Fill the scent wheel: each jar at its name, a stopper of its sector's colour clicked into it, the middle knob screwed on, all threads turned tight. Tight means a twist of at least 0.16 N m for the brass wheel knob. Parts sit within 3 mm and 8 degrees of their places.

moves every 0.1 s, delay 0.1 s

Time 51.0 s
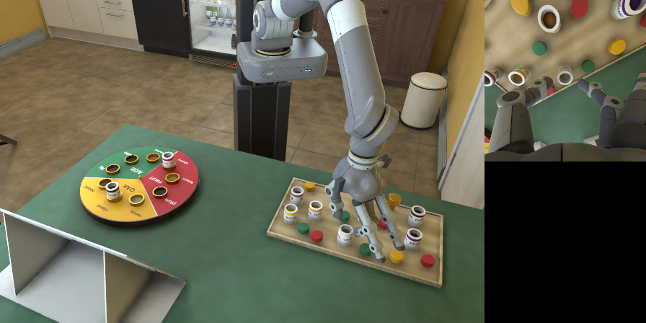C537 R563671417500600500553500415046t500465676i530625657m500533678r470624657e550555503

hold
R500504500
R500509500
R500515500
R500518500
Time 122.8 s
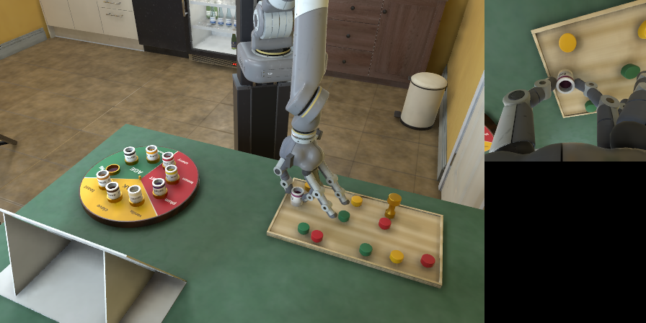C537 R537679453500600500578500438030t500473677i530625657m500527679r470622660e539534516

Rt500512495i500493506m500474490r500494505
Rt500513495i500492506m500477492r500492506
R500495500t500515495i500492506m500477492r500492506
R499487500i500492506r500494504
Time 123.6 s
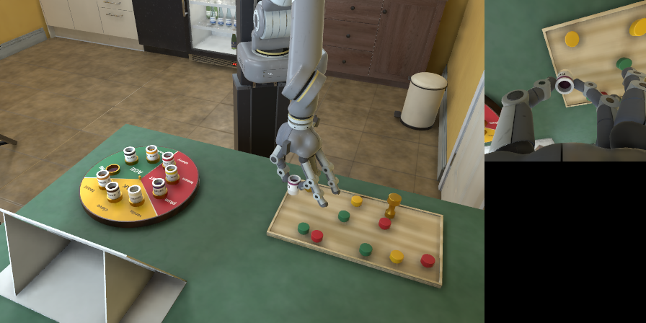C537 R533668454500600499578499438028t500473676i530606670m500523678r470604673e538529522

R452481510i500492504
R449489511
R448494512
R448498512i500497501
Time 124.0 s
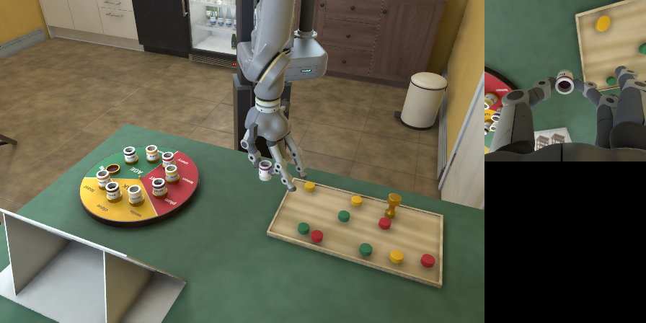C537 R511660458500600499578499438028t500473676i530597675m500523678r470602674e529523528

R448500512
R448500512
R448500512
R448500512
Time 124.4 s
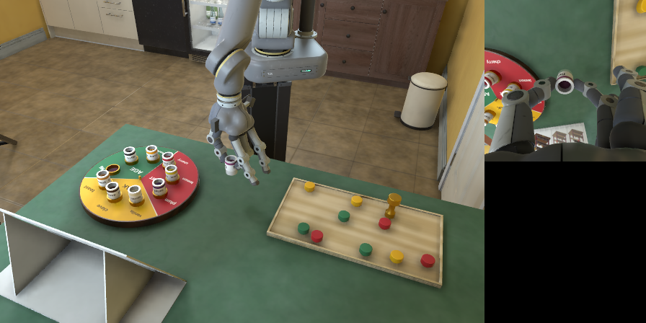C537 R488660464500600500578499438028t500473676i530595676m500523678r470602674e519523529

R448500511
R448499511e480505497
R448500512e480506497
R448500512500500501500
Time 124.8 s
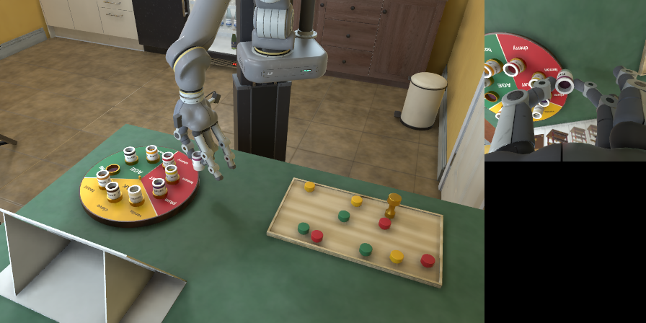C537 R465660469501600500578499438028t500473676i530595676m500523678r470602674e509524529

R448500512
R448499512
R448499512
R448500512
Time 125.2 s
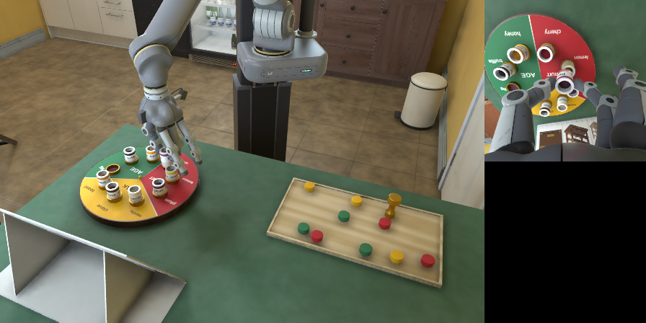C537 R442660474500600500578500438028t500473676i530595676m500523678r470602674e498528528

R448500512
R448501512
R449503512
R450506512
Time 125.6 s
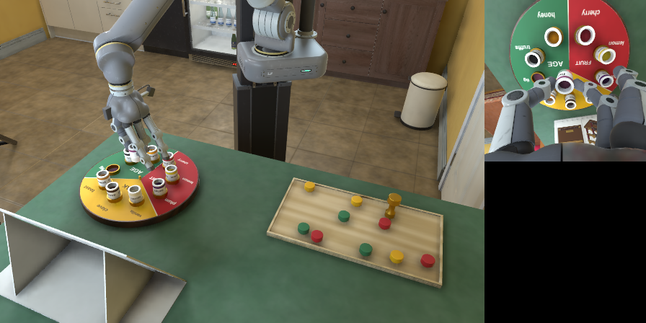C537 R419660479500600500578500438028t500473676i530595676m500523678r470602674e485534528

R456510510
R465514508e479521496
R478516505e486517495
R491515502
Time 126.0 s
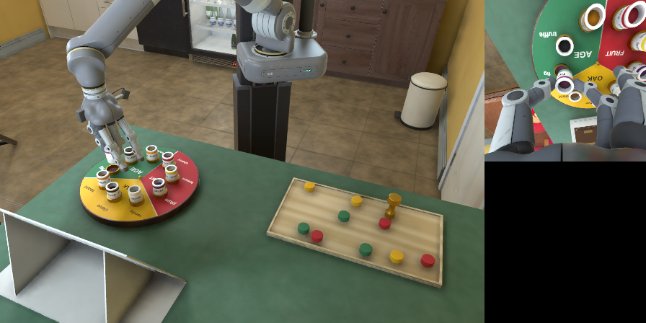C537 R401666483501600500578500438028t500473676i530595676m500523678r470602674e473543527

R498511500
hold
hold
hold
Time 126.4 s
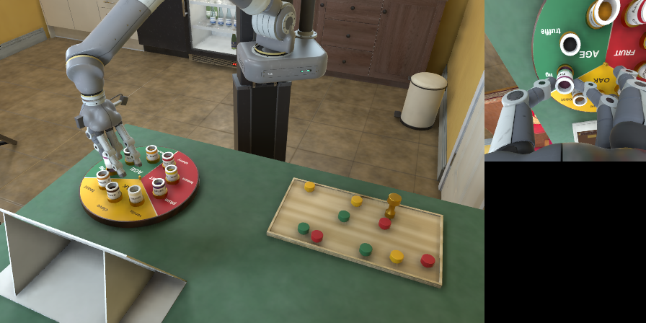C537 R400670484500600500578500438028t500473676i530595676m500523678r470602674e471547526

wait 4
R500500500
R501502500
R501504500
R500505500
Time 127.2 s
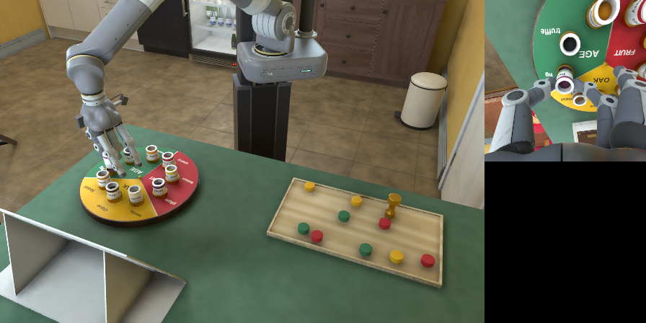C537 R400670484500600500578500438028t500473676i530595676m500523678r470602674e471546526

R500505500t500516494m500478492
R500504500
R500504500
R500505501
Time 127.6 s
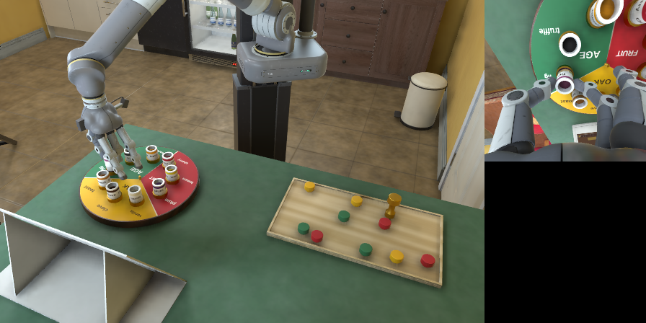C537 R400672483500600500578500438028t500473675i530595676m500524678r470602674e471548526

R500505501
R500505500
R500504500
R500504500
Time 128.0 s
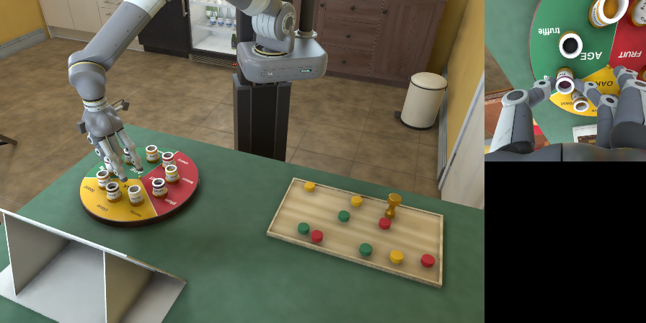C537 R400674484500600500578500438028t500473675i530595676m500524678r470602674e470549525

R501503500
hold
hold
R500500500
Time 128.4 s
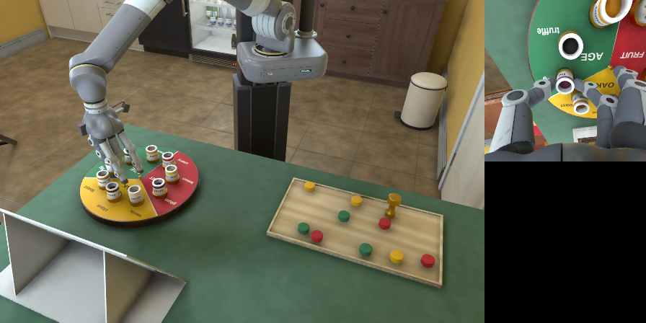C537 R400676484500600500578500438028t500473675i530595676m500524678r470602674e470549525

hold
Rt500508498m500488497r500503498
Rt500499500m500499500r500501500
R500499500t500498500m500501500
R500498500t500497500m500502500
R500493500t500497500m500503500
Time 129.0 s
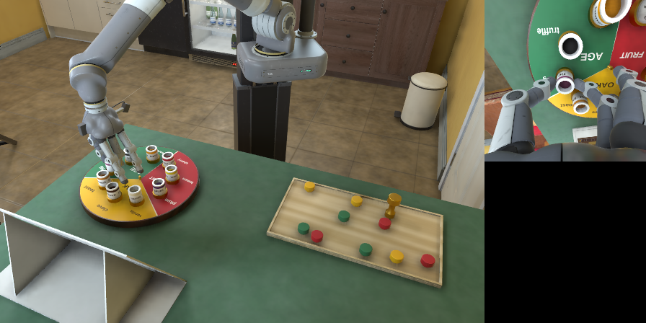C537 R400675484500600500578500438031t500471676i530595676m500526679r470601674e470549525

R500485500t500493500i500508496m500508499r500507496
R507480497t500495500i500516491r500513491
R519479492t500496500i500517491m500505500r500511492
R533484486i500516490r500510492
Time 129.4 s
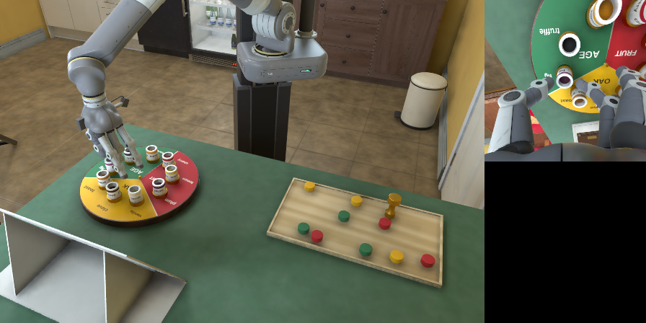C537 R401670483500600500578500438043t500466676i530602672m500532678r470608670e472546526

R544493481i500513490r500512491
R550499479i500511491r500510492
R551500478500501499500
R551500478r500503497
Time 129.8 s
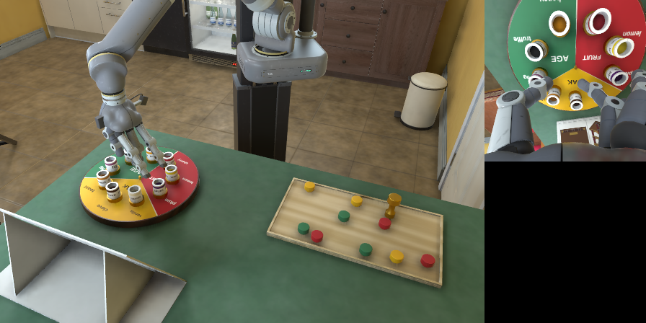C537 R419666475500600500578500438046t500465676i530620660m500534678r470622660e483539525

R550500479500501499500e528492491
R550500479500502499500i500501499
R551500478
R550500478500501499500
